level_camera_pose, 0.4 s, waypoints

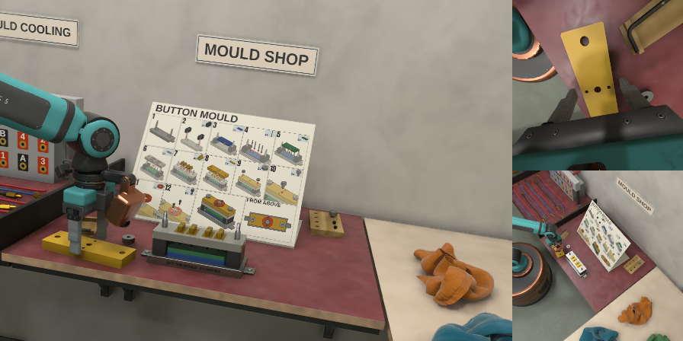R -303 415 899, 0 100 0, 28 0 96, 78. Base. Camera 444, 3 24 97, 99 -11 0
R424604475500600500528500596078 B500500500

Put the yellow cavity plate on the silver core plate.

R424607475499600500528500596078
